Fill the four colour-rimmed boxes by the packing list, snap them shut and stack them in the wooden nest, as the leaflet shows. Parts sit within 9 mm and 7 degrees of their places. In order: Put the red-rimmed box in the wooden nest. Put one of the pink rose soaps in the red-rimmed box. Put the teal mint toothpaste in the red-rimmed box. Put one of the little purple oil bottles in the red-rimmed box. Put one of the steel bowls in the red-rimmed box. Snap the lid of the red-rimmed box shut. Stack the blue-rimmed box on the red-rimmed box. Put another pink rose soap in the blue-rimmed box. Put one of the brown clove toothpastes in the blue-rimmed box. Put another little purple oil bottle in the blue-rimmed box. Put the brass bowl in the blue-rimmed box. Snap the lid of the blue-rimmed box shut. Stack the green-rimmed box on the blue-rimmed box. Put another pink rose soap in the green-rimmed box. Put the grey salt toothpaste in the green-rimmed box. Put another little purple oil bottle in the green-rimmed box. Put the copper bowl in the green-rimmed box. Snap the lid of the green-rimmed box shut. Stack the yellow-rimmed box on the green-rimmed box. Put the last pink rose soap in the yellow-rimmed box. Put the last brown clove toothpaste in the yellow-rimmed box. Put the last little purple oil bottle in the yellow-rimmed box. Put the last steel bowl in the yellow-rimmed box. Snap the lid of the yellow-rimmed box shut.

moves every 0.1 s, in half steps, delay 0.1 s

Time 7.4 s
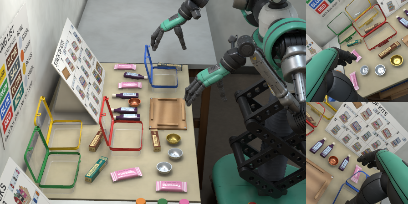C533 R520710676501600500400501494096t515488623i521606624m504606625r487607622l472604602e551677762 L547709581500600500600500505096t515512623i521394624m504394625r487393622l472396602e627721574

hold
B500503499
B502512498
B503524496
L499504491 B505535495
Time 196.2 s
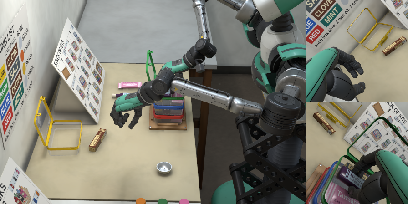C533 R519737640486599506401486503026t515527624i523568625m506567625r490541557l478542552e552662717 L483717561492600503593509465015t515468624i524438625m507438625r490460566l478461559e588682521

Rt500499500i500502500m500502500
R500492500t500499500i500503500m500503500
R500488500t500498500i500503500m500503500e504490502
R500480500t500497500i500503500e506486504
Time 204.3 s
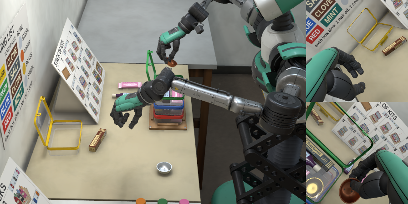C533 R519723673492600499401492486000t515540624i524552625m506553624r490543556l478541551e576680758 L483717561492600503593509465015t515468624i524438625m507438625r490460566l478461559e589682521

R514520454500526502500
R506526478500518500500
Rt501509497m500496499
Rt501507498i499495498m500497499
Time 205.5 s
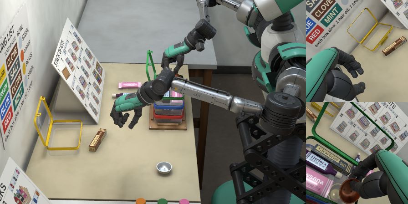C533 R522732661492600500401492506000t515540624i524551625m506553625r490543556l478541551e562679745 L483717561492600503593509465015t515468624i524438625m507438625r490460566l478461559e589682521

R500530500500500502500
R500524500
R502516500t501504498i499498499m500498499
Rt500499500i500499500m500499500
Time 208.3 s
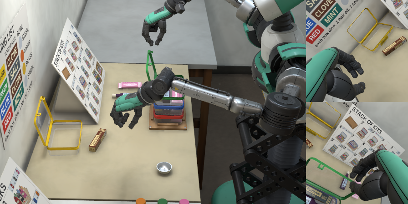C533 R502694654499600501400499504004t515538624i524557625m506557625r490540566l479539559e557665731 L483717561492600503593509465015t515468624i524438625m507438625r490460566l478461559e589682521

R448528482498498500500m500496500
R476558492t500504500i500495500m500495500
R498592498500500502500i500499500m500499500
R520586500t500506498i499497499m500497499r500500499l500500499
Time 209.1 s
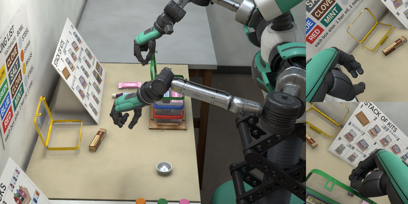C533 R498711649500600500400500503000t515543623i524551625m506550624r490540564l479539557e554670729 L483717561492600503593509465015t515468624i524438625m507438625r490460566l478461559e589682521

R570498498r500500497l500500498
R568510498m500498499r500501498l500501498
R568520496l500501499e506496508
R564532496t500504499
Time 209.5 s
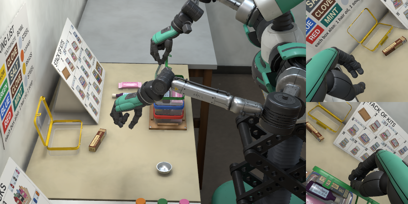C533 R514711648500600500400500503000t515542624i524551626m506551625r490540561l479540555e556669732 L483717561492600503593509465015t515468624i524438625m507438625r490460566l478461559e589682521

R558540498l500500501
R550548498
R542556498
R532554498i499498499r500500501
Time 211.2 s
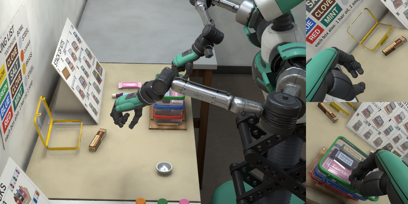C533 R532732647500600500400500503000t515543624i523550625m507550625r490542559l478541554e554676733 L483717561492600503593509465015t515468624i524438625m507438625r490460566l478461559e589682521

R494472508500498500500 L474518526502494504500
R482460528500494502500t501511496i499494498m499495497 L456530542502488506500
R466466558500490502500t501505498i500498499m500499499r500498503l501500501 L444538556502484510500
R454478580500488502500t500496500i500504500m500505500r500499504l501498505e558506580 L438544566502482510500
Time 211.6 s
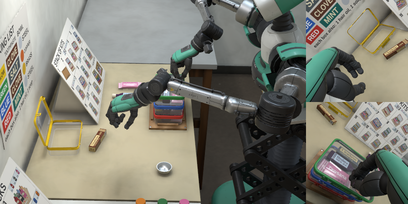C533 R530728650500600500400500501000t515543624i523550625m506550625r490543557l478542552e556674736 L478721565489599503595512470016t515469624i524437625m507438625r490460566l478461559e584682523

R448484588500488504500t500494500i501507500m500507500r500498507l501498507 L434548570502482512500
R448488588500488504500t500494501i501507501 L432548570502482512500
R450492586500488502500i500504500r500499504l500499503 L432548566502482512500
R450492584500488502500t500497501i499502500m500502501 L434548566502482514500m500499500
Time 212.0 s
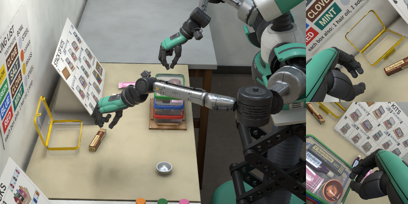C533 R519724668498600500400498492003t515538624i524556626m506556625r490540564l479539558e570678753 L464731580481598503597519483016t515469624i524437625m507438625r490460566l478461559e571682531

R450492586500490504500t500498500m500502500 L434548566502482514500e438518566
R450494586498490504500t500498500i500502500m500502500 L436548566500482512500e438522576
R450494586498488502500 L438546564498482512500e444528580
R450494586500488502500t500498500i500502500m500502500 L444540556500484512500
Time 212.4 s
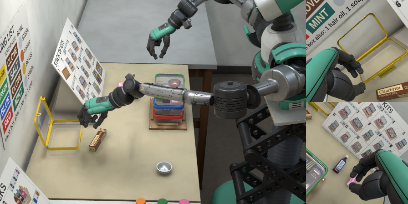C533 R508723686496600499401496484008t515535625i523559626m506559625r490540566l479539559e582682762 L449741594473596501596528496017t515469624i524437625m507437625r490460566l478461559e557686546

R448494586500488504500 L456532544500488510500
R448494584500488504500t500498500i500502500m500502500 L472518526500492506500
R450494584500488504500 L488508510
R452492582500488504500t500498500i500502500m500502500 L498500502500498502500
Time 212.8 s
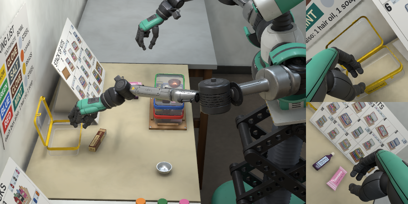C533 R497722704494600499403494475012t515533625i524561626m506561625r490540566l479539559e589685766 L439748604467594499594533504017t515469624i524437625m507437625r490460566l478461559e549692559

R454494580500490504500i500501500e504498502
R460494570498492502500i500501500e496496498
R468494556500492502500e496498498
R480498536500494502500
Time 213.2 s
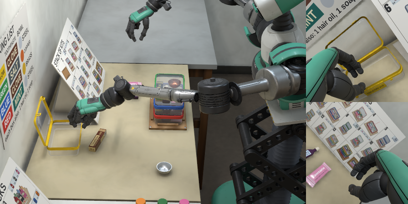C533 R486720721493600497406492468016t515531625i524562625m506562625r490540566l479539559e589685766 L439748604466594499594534505017t515469624i524437625m507437625r490460566l478461559e549693560

R492498516
hold
hold
R500500498
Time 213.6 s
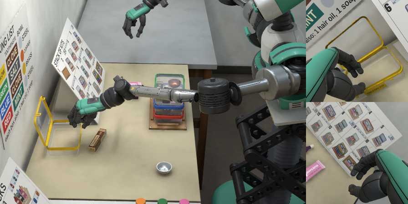C533 R484720726492600497407491465016t515531625i524563626m506563625r490540566l479539559e589685766 L439748604466594499594534505017t515469624i524437625m507437625r490460566l478461559e549693560

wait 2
R500500498 L498498498
hold
L500498498
hold
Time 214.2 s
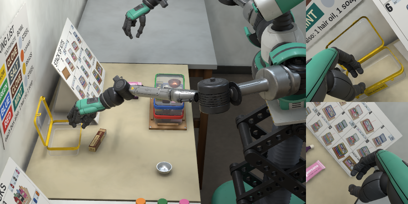C533 R483720726492600497407491465016t515531625i524563626m506563625r490540566l479539559e588685766 L439747604466594499594534505017t515469624i524437625m507437625r490460566l478461559e549693560

hold
L502520508498502500500
L502540514
L500546510
L500538504
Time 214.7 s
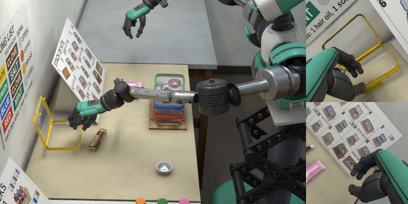C533 R484720726492600497407491465016t515531625i524563626m506563625r490540566l479539559e588685766 L439752605466594498594534504017t515469624i524437625m507437625r490460566l478461559e549695561

L502530500500500502500
L502522500t500498500i500503500m500502500
L502514498t500496500i500505500m500504500
L500508500t500496500i500505500m500504500
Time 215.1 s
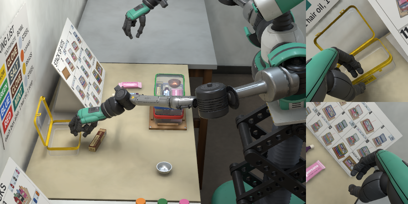C533 R484720726492600497407491465016t515531625i524563626m506563625r490540566l479539559e588685766 L439759606465594498594535504016t515469624i524438625m507437625r490460566l478461559e549699563

Lt500496500i500505500m500504500
Lt500496500i500505500m500504500
Lt500496500i500506500m500505500
Lt500496500i500506499m500505500
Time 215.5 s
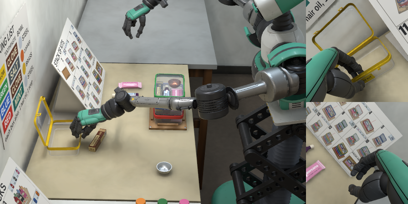C533 R483720726492600497407491465016t515531625i524563626m506563625r490540566l479539559e588685766 L439760606465594498594535504005t515463624i524444626m507443625r490460566l478461559e548699563

Lt500498500i499501499m500505500
Lt500496499i499503499m499501499
Lt501488496i498507498m499504498r500499498l501499498
L502500500t502482492i497511496m499507495r500500497
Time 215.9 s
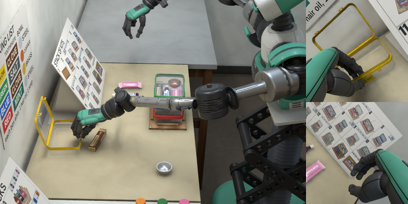C533 R484720726492600497407491465016t515531625i524563626m506563625r490540566l479539559e588685766 L439760606465594498594535504001t515462625i524446626m507446626r490460566l478461559e548699563

Lt502481492m499508495r500500497l501499497e498492500
Lt502481492i497512495m499509495r500500497
R500498500 Lr500500497l500500498
Lm500509496r500500497l500500498
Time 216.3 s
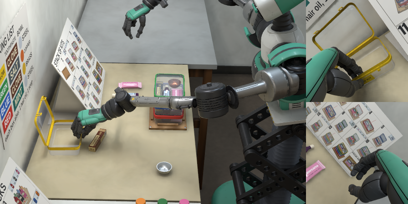C533 R484720726492600497407491465016t515531625i524563626m506563625r490540566l479539559e588685766 L439760606465594498594535504000t514460624i524448626m505446625r490460562l479460556e548698563

L500492500i497511496r500500497l500500498
L500478500
L504458494r500499497l500499498
L512442486
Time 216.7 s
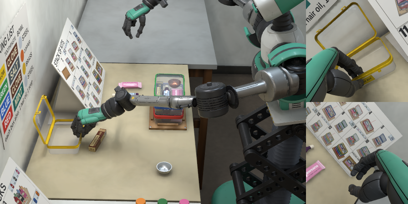C533 R483720726492600497407491465016t515531625i524563626m506563625r490540566l479539559e588685766 L439758606465594498594535504000t514460624i524448626m506446625r490460559l479460554e548698563

L532436474
L558440466t503481493r500499499l500499498e538460426
L576446460500502498500e550460418
L582450460502502498500e556468420
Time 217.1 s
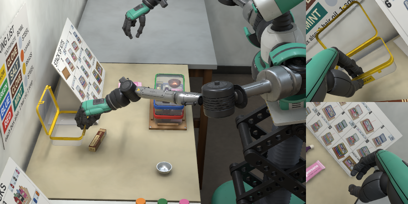C533 R483720726492600497407491465016t515531625i524563626m506563625r490540566l479539559e588685766 L446746601465594498594535504000t514460624i524448626m506446625r490459557l478459552e553691552

L584452460r499498499e562476424
L584456460e566482430
L584454464e568484438
L588454468500502498500e570490444
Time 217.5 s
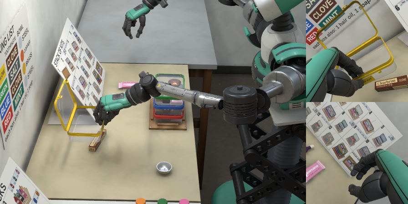C533 R483720726492600497407491465016t515531625i524563626m506563625r490540566l479539559e588685765 L463735592465594499594535504000t514460624i524448626m506446625r490457556l478458551e566685535

L590456478e572490450
L592458490
L592458508502502496500
L592468526502502492500
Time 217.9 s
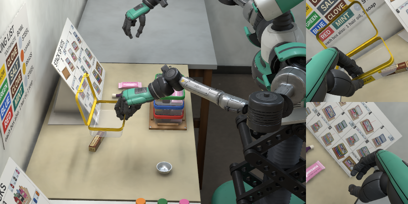C533 R483720726492600497407491465016t515531625i524563626m506563625r490540566l479539559e588684765 L482726587465594499594535503000t514460624i524448626m506446625r489457556l478458551e581683524

L584470546500500490500
L574478562500500486500
L566482576502502484500e466472520
L560488584502502482500e454466534
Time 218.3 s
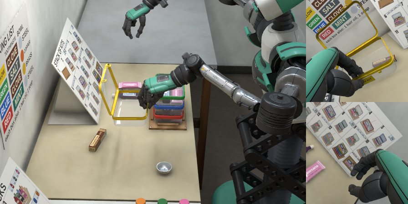C533 R483720726492600497407491465016t515531625i524563626m506563625r490540566l479539559e588685765 L501720595471596500596529503000t514460624i524448626m506446625r489457556l478458551e585682522

L556492588502500484500e442466544
L552494592500500488500e438464548
L548496594500502492500
L546496594
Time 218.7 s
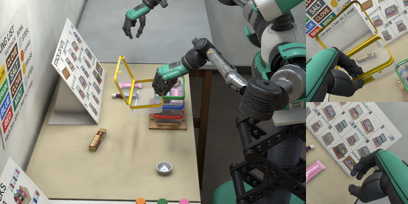C533 R483720726492600497407491465016t515531625i524563626m506563625r490540566l479539559e588685766 L514718613481598500598519502000t514460624i524448626m506446625r489457556l478458551e574675530

L548498594500500500500
L548498594500500504500e440470582
L546500592500502512500e448466588
L544500588500502518500
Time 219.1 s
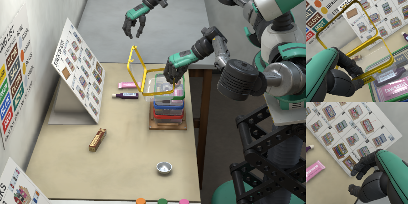C533 R483720726492600497407491465016t515531625i524563626m506563625r490540566l479539559e588685765 L524718633481598500598519502000t514460624i524448626m506446625r489457556l478458551e561668546

L540500576500500518500t504481492m499510494
L532500560500500514500
L522500538500502510500
L510498516
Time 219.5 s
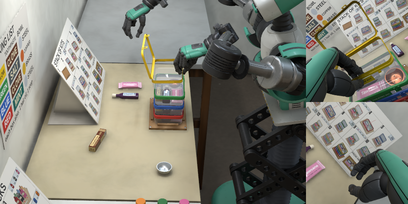C533 R483720726492600497407491465016t515531625i524563626m506563625r490540566l479539559e588685766 L533718650468595500595532501000t514460624i524448626m506446625r489457556l478458551e552664568

hold
hold
hold
L500500500
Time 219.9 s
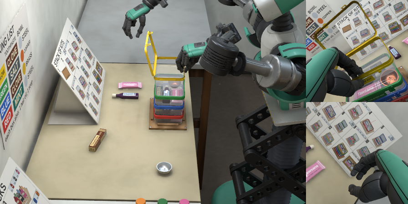C533 R483720726492600497407491465016t515531625i524563626m506563625r490540566l479539559e588685766 L533718651467594501594533501000t514460624i524448626m506447625r489457556l478458551e551664569

L500500500500498500500
L500504492502494500500
L502508486504492500500
L502510490
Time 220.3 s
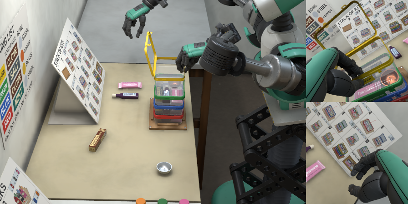C533 R483720726492600497407491465016t515531625i524563626m506563625r490540566l479539559e588685766 L533719651467594501594533503000t514460624i524448626m506446625r489457556l478458551e551664569

L500510496502498500500
L500514500
L502518500e498500504
L502520500
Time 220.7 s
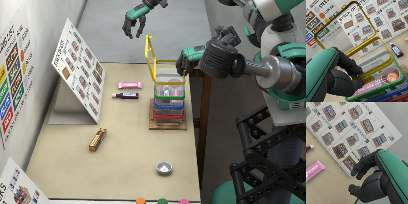C533 R483720726492600497407491465016t515531625i524563626m506563625r490540566l479539559e588685766 L533721649467594502594533506000t514460624i524448626m506447625r489457556l478458551e551666568

L502518500
L500516500
L500510500
L500504500
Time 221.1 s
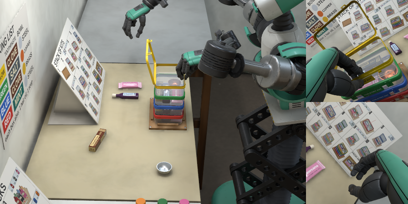C533 R483720726492600497407491465016t515531625i524563626m506563625r490540566l479539559e588685765 L533725649467594502594533505000t514460624i524448626m506447625r489457556l478458551e550667569

hold
hold
Ri500499500 Lt502490497i499505498m500505498
Lt499500500i500501500m500501500
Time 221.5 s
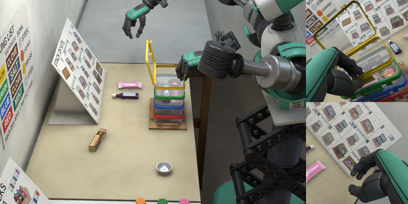C533 R483720726492600497407491465016t515531625i524563626m506563625r490540566l479539559e588685765 L533726649467594502594533505000t514460624i524448626m506447625r489457556l478458551e550667570

Lt500501500i500499500m500499500
Lt500501500i499499500m500498500
Lt500501499i500498499m500498499
Lt500502500i500496500m500497500
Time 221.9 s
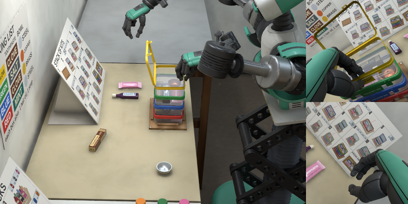C533 R483720726492600497407491465016t515531625i524562625m506563625r490540566l479539559e588685765 L533726649467594502594533505002t514463624i524447626m506444625r489457556l478458551e550667570

Lt501507500i500489500m500494500r500502504l500501503
Lt501506500i500492500r500501503
Lt501503500i500496499r500502507l501502506
Lr500500504l501501503
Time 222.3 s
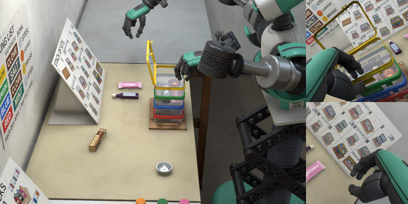C533 R483720726492600497407491465016t515531625i524562625m506563625r490540566l479539559e588685765 L533726649467594502594533505016t515469624i524438626m506439625r490458559l478459553e550667570

R500506494502494500500t500499500i500502500m500501500 L500486500r500500504l500500503
R498516486502482500500 L500460500r500500502l500500502
R496526478504470500500t500496500i500504500m500504500 L492444484500502494500r500500502
R496536472506460500500m500503500 L476446456500508488500l501500501
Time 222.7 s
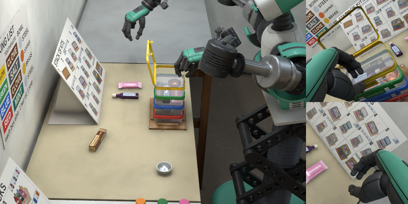C533 R483722724492600497410492457018t515531625i524564625m506563625r490540566l479539559e587685765 L533720649467594502594533505015t515469624i524438625m506438625r490459564l478460558e551666569

R496542466506454500500t500495500i500504500m500504500 L460460430502510484500r500501501l501500501e550504390
R494542464506452500500i500503500m500503500 L452480412502512486500e562520382
R494542464506452502500t501496500i500504500m500504500 L450494406500512490500r500501501e568532386
R496542466506452502500t501496500i500504500m500504500 L450502406500512492500l500501501
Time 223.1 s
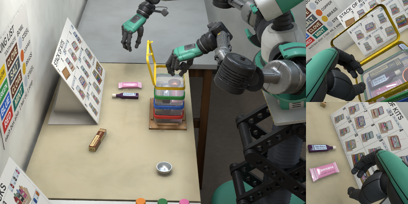C533 R482731717493600500430494429028t514525625i524568625m506568625r490540566l479539559e582687762 L525714634478597504598522498015t515469624i524438625m506438625r490459565l479460559e560666548

R496542468506452502500t500496500i500504500m500504500 L450502406500510496500
R494544468506452502500t500496500i500504500m500504500 L452502406498510502500
R494544466506452504500t500496500i500504500m500504500 L454504406498510504500
R496542466504452504500t500496500i500504500m500504500e462514468 L452504406498512502500
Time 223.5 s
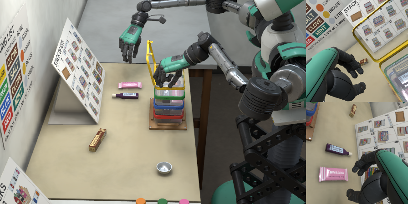C533 R481741710491600501459497409038t515521625i524573626m506573625r490540566l479539559e573691757 L514714614481598505598520490015t515469624i524438625m506438625r490460566l478461560e576675529

R496540468504452504500t500496500i500503500m500503500e462512466 L450504404498512500500
R496540470504454504500t500496500i500504500m500504500 L450504406498510498500
R496536474504460504500t500496500i500504500m500504500 L452504406498510496500e538512480
R496526480502470504500t500497500 L450502406498510496500
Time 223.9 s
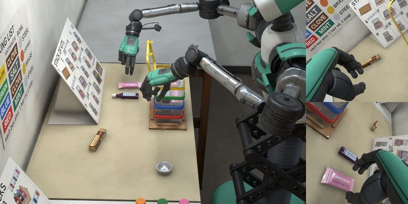C533 R480750703488599500493499400047t515516625i524578626m506578625r490540566l479539559e565695750 L503716594483598505597518481015t515469624i524438625m506438625r490460566l478461560e589682521

R498516486502480502500 L452504404496510496500
R500508494 L452506406496510494500
L452504408496510494500
L454504412496510496500
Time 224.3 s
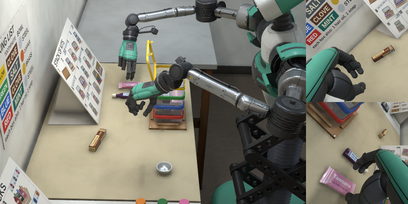C533 R479753700486599500505500400051t515514625i524580626m507580625r490540566l479539559e561697745 L493717574488599504596512473015t515469624i524438625m506438625r490460566l478461560e593684519

L460504424496508498500
L468502440498506498500
L480500460498504498500
hold
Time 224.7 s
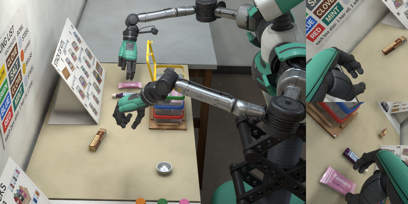C533 R479753700486599500505500400052t515514625i524580626m507580625r490540566l479539559e561697745 L484717559491600504594509467015t515469624i524438625m506438625r490460566l478461560e590684520

R502500500
hold
hold
L500500498
hold
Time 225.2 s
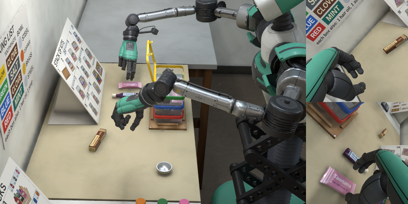C533 R479753700486599500505500400052t515514625i524580626m507580625r490540566l479539559e561697745 L484717558492600503594509467015t515469624i524438625m506438625r490460566l478461560e590684520

R500498502
hold
hold
hold
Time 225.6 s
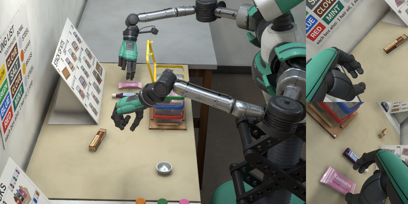C533 R479753701486599500505500400052t515514625i524580626m507580625r490540566l479539559e561697745 L484717558492600503594509467015t515469624i524438625m506438625r490460566l478461560e590684520

R504510500500498502500
R506520502
R506524502498498500500
R502524502
